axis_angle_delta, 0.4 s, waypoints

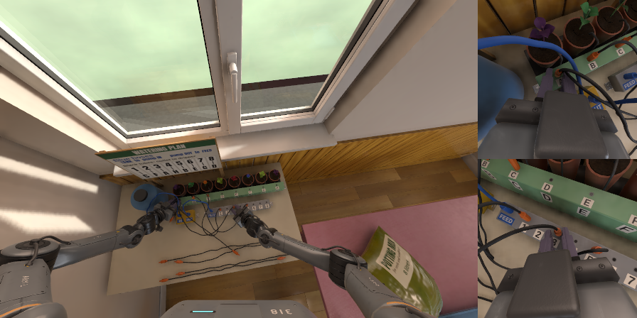R 329 23 55, 49 48 -73, 69 -72 -1, 20. L 366 357 83, 61 -30 -74, -44 -90 0, 20. Base. Head 0 66. Camera 219 0 1017, 41 0 -91, 0 -100 0

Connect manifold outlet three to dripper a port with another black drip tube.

right position: -0.4 -0.6 0.6; rotation: -0.99 -0.16 -0.03 0.5
left position: -1.5 0.5 0.5; rotation: 0.34 0.75 -0.57 0.3
base: 0.0 0.0 0.0
